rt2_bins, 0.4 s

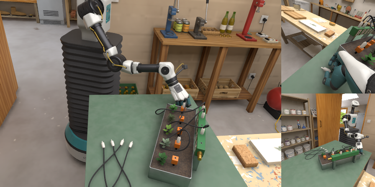R 642 -390 12, 30 22 -93, 59 -81 0, 11, tips 17 29 106, 17 65 108, 6 43 74, -10 40 66, -22 39 60. Base. Camera 521 -1420 701, -10 83 -54, 98 18 9

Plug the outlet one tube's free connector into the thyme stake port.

0 128 127 117 128 128 126 227 128 128 128 128 128 128 128 128 128 128 128 128 128 128 128 128 128 128
